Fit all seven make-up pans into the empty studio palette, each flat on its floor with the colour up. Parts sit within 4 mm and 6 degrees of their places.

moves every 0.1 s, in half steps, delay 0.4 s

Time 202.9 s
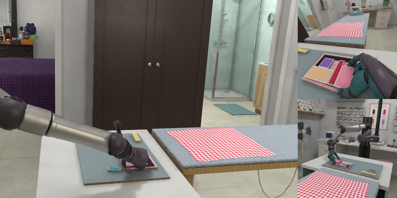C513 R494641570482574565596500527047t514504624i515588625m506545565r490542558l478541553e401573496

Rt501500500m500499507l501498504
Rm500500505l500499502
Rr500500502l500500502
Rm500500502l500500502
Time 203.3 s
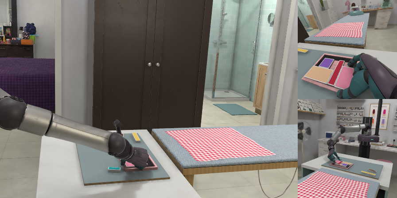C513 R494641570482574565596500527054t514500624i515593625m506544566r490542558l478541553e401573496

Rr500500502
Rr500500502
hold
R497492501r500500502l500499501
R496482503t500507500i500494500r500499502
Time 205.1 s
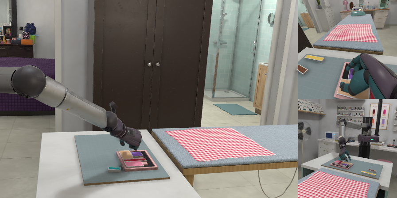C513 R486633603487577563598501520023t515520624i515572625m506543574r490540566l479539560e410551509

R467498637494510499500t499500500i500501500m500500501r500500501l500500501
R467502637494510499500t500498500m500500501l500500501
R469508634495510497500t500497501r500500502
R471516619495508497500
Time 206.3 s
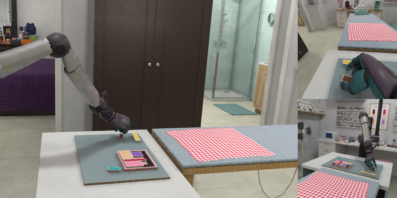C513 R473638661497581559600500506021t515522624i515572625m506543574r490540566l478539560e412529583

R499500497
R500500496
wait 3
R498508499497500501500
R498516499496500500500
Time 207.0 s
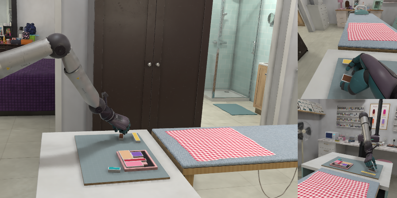C513 R473638661497581558600500506021t515522624i515572625m506543574r490540566l478539560e412529584

R498522499
R499522497
R499516497
R499510497t500506500i500496500
R499504497503500499500
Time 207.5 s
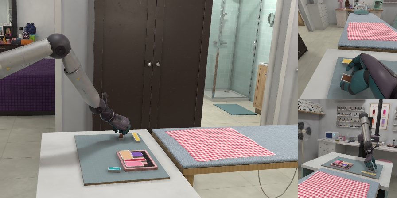C513 R473639661496582558600500506021t515522624i515572625m506543574r490540566l478539560e412530585

R499502497504500500500t500506500i500496500
Rt500505500i500496500
Rt500504500i500496500
Rt500504500i500496500
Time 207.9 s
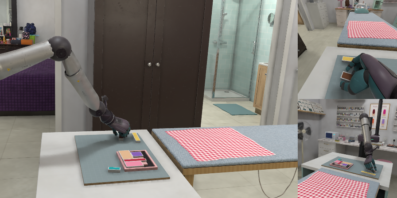C513 R473643661497582557600500506020t515523624i515571625m506543574r490540566l478539560e413532585

Rt500500499i499500500
Rt500505498i500495498r500500499l501500499
Rt501511497i502489497m500500497r500500497l501500497
Rt501514496i502486496
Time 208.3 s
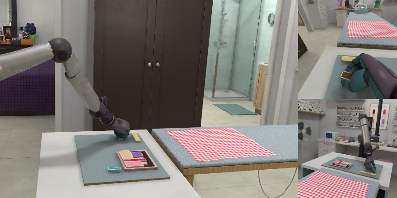C513 R474643660497581558600500506011t515530625i516566625m506543574r490540566l478539560e414533584

Rm500500497r500500497
Rt501513496m500500497r500500497l501500498
R498496499m500500497l501500498
R498490499m500500497r500500497l501500498
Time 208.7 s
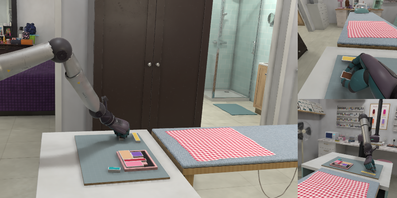C513 R474643660497581558600500506009t515531624i515565625m506543573r490540565l479539559e414533584

R498482499i502487496m500500497r500500497l500500498
R499466497
R500454496m500500497r500501497l500500498
R503446490500506500500
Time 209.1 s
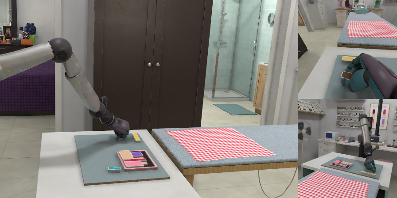C513 R473643661497581558600500506008t515532624i515565625m506544569r490540561l479539555e414533584

R506448481500514500500m500500497l500501498
R512462466500526500500
R521478450500536500500m500501498r499501499
R524490440500542500500
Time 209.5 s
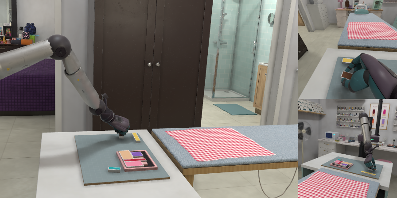C513 R473639660497581558600500506008t515532624i515565625m507544566r490540559l479539553e413530583

R526496437498544499500r500502499l500501499
R526498437498546499500
R528498438498548499500e442502587
R526498437498548499500e438512591
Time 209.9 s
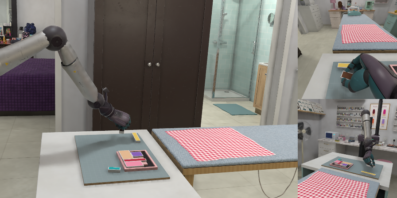C513 R476632656504581558600500493008t515532624i515565625m507544563r490541557l478540552e407522588

R526498437498546499500e435524597
R524500440498544499500e432538597
R523502442498542499500
R524498452501538498500e450548573
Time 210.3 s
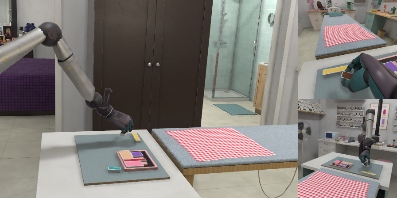C513 R481632645519581555594500467008t515532624i515565625m507545563r490542556l478541551e400519598

R524494456501536498500e502512505
R524494454501536498500e542488457
R523500442497542501500e555486442
R524500440499544502500
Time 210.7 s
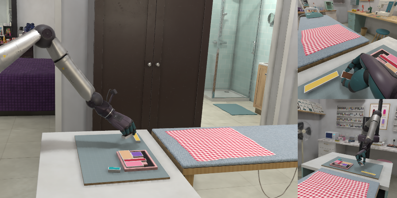C513 R486632634533582548583500444008t515532624i515565625m507545563r490542556l478541551e389524614

R526500441499546502500
R527502439500546500500
R529504440500546500500
R528512442500546500500
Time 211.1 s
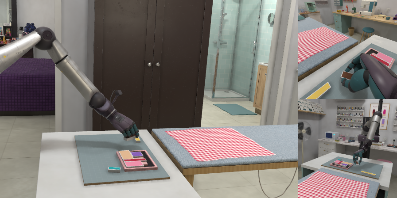C513 R491631626543581539568499427008t515532624i515565625m507545563r490542556l478541551e391525612

R523522451500538500500
R517528461500530500500
R509526475500518500500
R504518489
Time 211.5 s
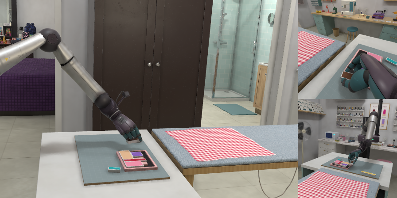C513 R496632616552581526546499411008t515532624i515565625m507545563r490542556l478541551e398527606

R500510496
R499504497
hold
hold
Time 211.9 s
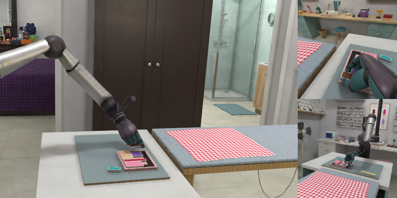C513 R500636609556581515528499404008t515532624i515565625m507545563r490542556l478541551e403533603

hold
R500502500498498499500
R500504500496498500500
R500508500
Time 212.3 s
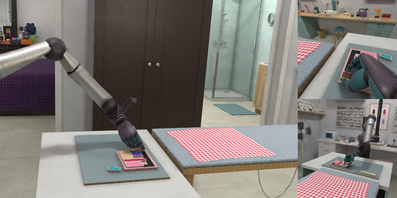C513 R500637608556581515527499404008t515532624i515565625m507545563r490542556l478541551e404535603

R500508500
R499508497
R498506495
hold
R498502495
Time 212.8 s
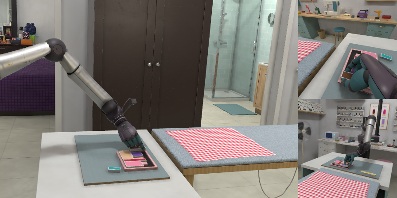C513 R500638608556582514527497404008t515532624i515565625m507545563r490542556l478541551e404536604

R497504496
R499506497
R499506497
hold
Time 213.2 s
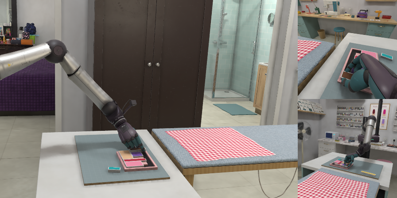C513 R500640608556582513527497404008t515532624i515565625m507545563r490542556l478541551e404537604

hold
Rt500509497i502490497
R501498498t500503499i501497499
Rt500499500i500501500
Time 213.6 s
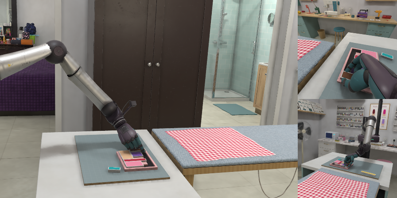C513 R500641608556582513527497404008t515532624i515565625m507545563r490542556l478541551e404538604

Rt500497500i500503500
R498498499t500497500i500503500
Ri500502500
Rt500498500i499500500
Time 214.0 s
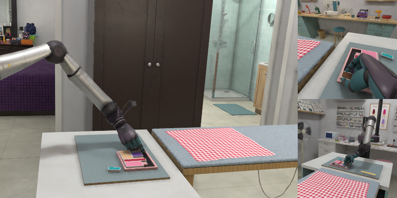C513 R500641608556582514527497404009t516531624i516565625m507545563r490542556l478541551e404538604

Rt500497500m500499502r500499502l500499501
R499492497i500501500m500499506r500499504l500499503
R499482497t499495500i500503500m500499509l501498506
R496468491t499496501m500500508r500499507
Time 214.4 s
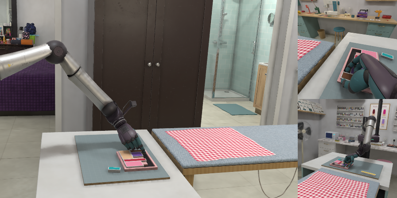C513 R500641608556582513527497404013t516529624i516568625m507545563r490542556l478541551e404538604

R488458480500502500500e487464499
R472460452501506498500l500500502
R455470425502512497500m500500502r499500502l500500502
R441484401503516495500r500500502
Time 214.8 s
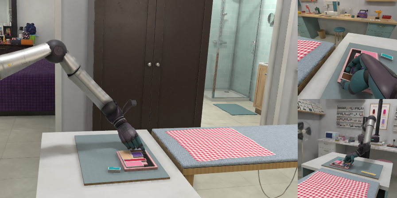C513 R500639608556582513527497404017t515525624i515570625m507543570r490541560l478540555e404537604

R434492388503518495500l500500502
R432498384503518495500r500500501
R433500382503518495500e479476509
R432506384503518495500e481488514
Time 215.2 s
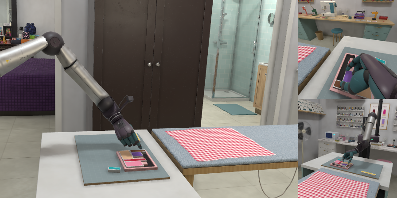C513 R496633599558581512523497403020t515522625i515571625m507543573r490540565l479539558e401529604

R433510385503518495500e485500519
R437520394502516497500e491514520
R448526412502514497500e497526521
R466526442501510498500e502528517
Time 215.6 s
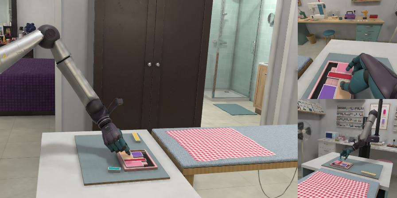C513 R485633580561579507513499401020t515522625i515571625m507543574r490540566l478539560e397522604

R483520470
R492512489
hold
hold
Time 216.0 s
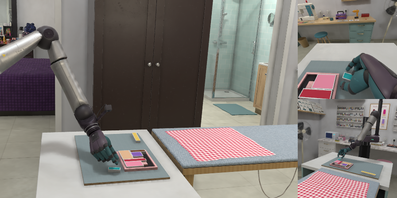C513 R475636563564577503504500400020t515522625i515571625m507543574r490540566l478539560e395524608

hold
R499508497501500503500
R499516497
R499522497
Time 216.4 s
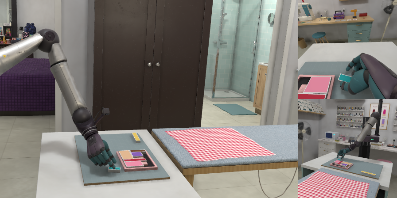C513 R473638560564577502503500400020t515522625i515571625m507543574r490540566l478539560e395527609

R498524499
R498518499500498500500
R498512499t500506500i500496501
hold
R498500499499500497500t500506500i500495500
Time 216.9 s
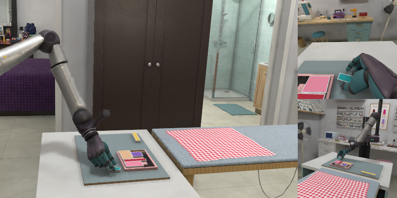C513 R473641560563578502503500400020t515522625i515571625m507543574r490540566l478539560e396528609

Rt500505500i500493500
R498500499t500505500i500493500
Rt500505500i501494500
Rt501504498i501496498
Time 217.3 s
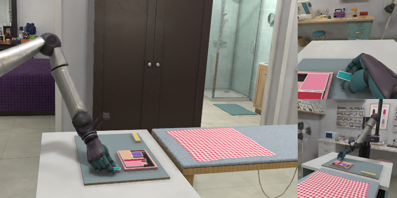C513 R473643560563578502503500400015t515526625i515569626m507543574r490540566l478539560e397531610

Rt501507497i501493497m500500497r500500497l501500498
hold
Rt500509498i501491498m500500497r500500497l501500497
R499498497m500500497r500500497l501500497
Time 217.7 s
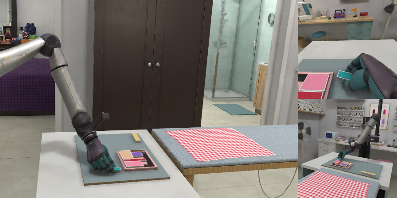C513 R473643560564577502503500400010t515529625i515564627m507543574r490540566l478539560e396532611

hold
Rm500500497r500500497l500500498
R499492497
R499484497t501508498m500500497r500501498l500501498
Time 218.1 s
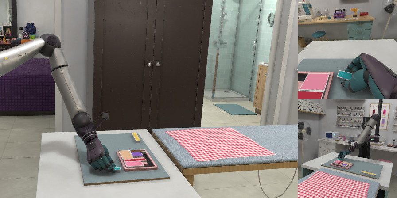C513 R473643560564577502503500400009t515530624i515564625m507543571r490540563l479539557e396532611

R499466497
R501454498
R512446502500498500500m500501499r499501499l500501499
R527450508500494500500
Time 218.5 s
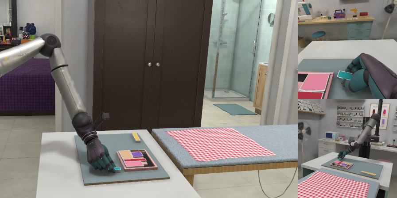C513 R473643560564577502503500400009t515530624i515564626m507544568r490540560l479539555e396531611

R557462518501488498500
R579478526501484498500e522500473
R597490531500480500500e533516470
R603496532500480500500e539524467
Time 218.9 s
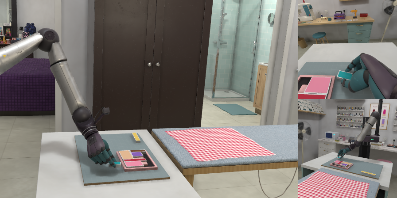C513 R474637560564577502503500400009t515530624i515564626m507544566r490541559l479540553e395525608

R603502532500480500500e543532464
R599510532501480498500
R584522526501482498500
R562528521501486498500
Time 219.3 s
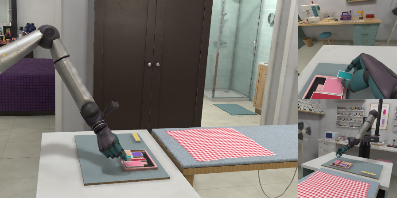C513 R486632565564577507512500401009t515530624i515564626m507545565r490542559l478541553e398523603

R535526511
R515520506
hold
hold
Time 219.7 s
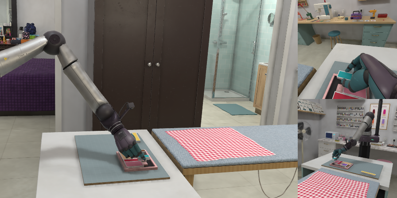C513 R503633571562577514523500403009t515530624i515564626m507545565r490542559l478541553e405529597

hold
R497504498
R497506498
R497510498
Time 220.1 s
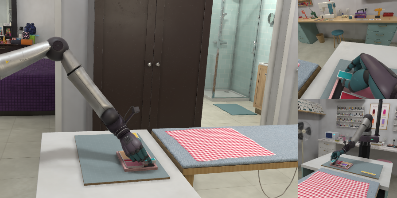C513 R508637572562577517526500403009t515530624i515564626m507545565r490542559l478541553e408534596

R498510499
R497508498
R495506497
hold
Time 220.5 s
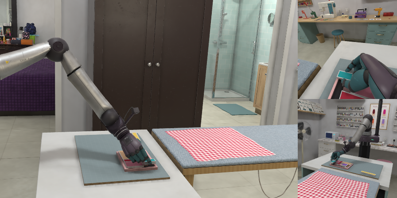C513 R508638572562577517526500403009t515530624i515564626m507545565r490542559l478541553e408534596

R495502497
R497504498
R498506499
hold
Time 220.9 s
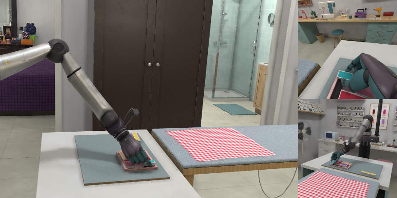C513 R507640572562577517526500404009t515530624i515564626m507545565r490542559l478541553e408536597

R501502498
hold
hold
R498502499
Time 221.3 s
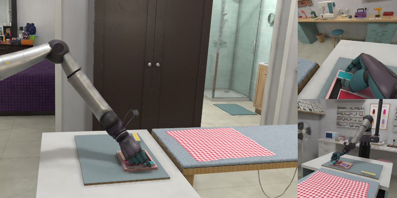C513 R507641572562576517526500403009t515530624i515564626m507545565r490542559l478541553e408536597

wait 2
R498500499t500504499i500496499
Rt499500500i500499500
Rt500498500i500502500
Rt500496500i500504500
Rt500495500i500507500m500500502r500500502l500500502
Rt500495500i500507500m499501503r500500503
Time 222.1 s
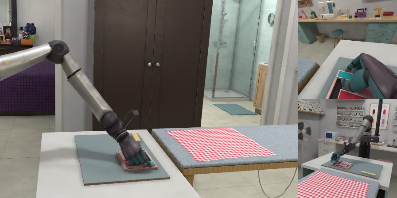C513 R507641572562576517526500403010t515529624i515564626m507545565r490542559l478541553e409537597

Ri499506500m499499506r500500504l501497503
R498496499t499499500i499502500m499499506l501498503
R498490499i500499500m500498504r500500502l500500503
R498482499t499498500i500500499m500500502r500500502l500501503
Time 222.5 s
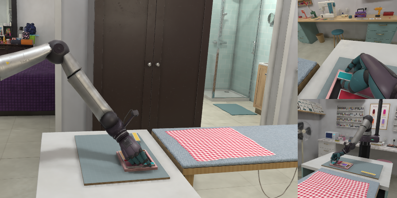C513 R507641572562576517526500403015t515526625i515566625m507545566r490542559l478541553e409537597

R498468503501498498500i500499500m500500502r500500502l500500502
R496458511500492500500t500499500
R493460533498482499500r500499501
R490468551497470501500r500499501l501500501e467486543
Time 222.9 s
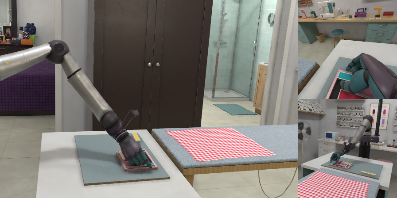C513 R507641572562577517526500403020t515523625i515572626m506543572r490541563l479539557e408536597

R488482567497464501500e459504562
R487490568499462502500e466508552
R486498570499460502500r500500501e488488509
R484500574499458502500e511466465
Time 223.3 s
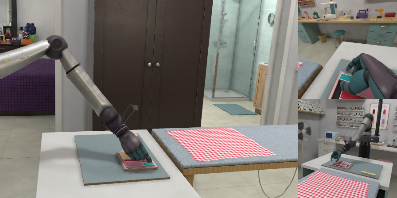C513 R507635574562576519530499405021t515522625i515572626m506543574r490541565l478539559e406531597

R485498581499454502500
R485498585499452502500
R487496589497450501500
R487496589498450499500
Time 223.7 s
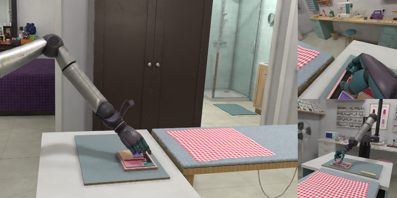C513 R505633587555577531550498414020t515522625i515571626m506543574r490540566l479539560e401531605

R487496589498450499500
R488496587500450500500
R488496587499452502500
R488496587499452502500
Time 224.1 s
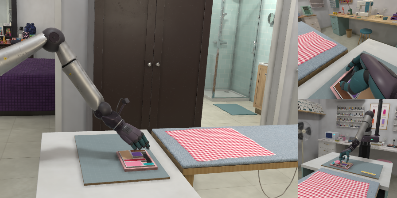C513 R502633601544578543571498430020t515522625i515571626m506543574r490540566l479539560e405524595

R488496587499452502500
R488496587499450502500
R488498587497450501500
R487498589497450501500
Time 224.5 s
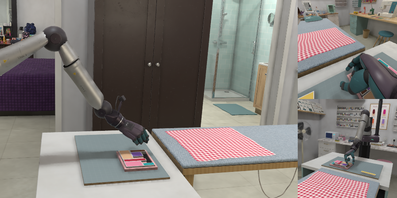C513 R499633617530579553588498453020t515522625i515571626m506543574r490540566l479539560e409523585

R487500589497452501500
R487504589499452502500
R488512583499456502500
R491522573499460502500
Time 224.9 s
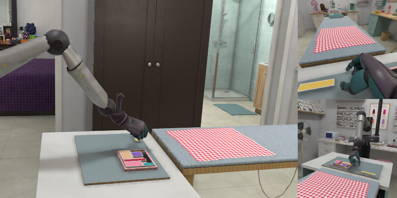C513 R496633633513580559598499480020t515522625i515571626m506543574r490540566l479539560e414526576

R493526553500470500500
R495524529500482500500
R497516510
hold
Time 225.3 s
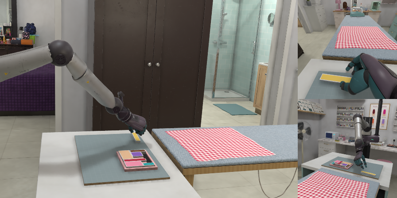C513 R494634649495581558600500509020t515522625i515571626m506543574r490540566l479539560e419536568

R498502499
hold
hold
hold
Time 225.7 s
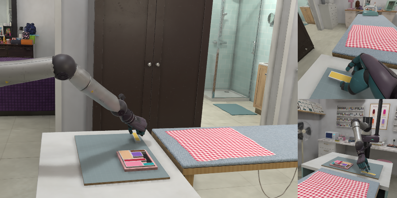C513 R493638656487581557598500522020t515522625i515571626m506543574r490540566l479539560e422548565

R498498499
hold
R497498501
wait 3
R499506497
R499514497498500499500
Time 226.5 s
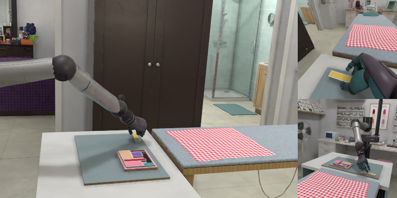C513 R493638656487581557598500522020t515522625i515571626m506543574r490540566l479539560e422548565

R499522497
R500522500
R498518499
R498510499t500506500i500494500
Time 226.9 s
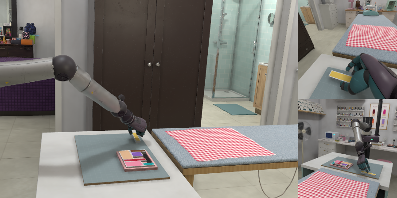C513 R492639656487581557598500522020t515522625i515571626m506543574r490540566l479539560e422548565

R498504499
R498500499502500501500i500494500
Rt500505500i500493500
Rt500505500i500494500
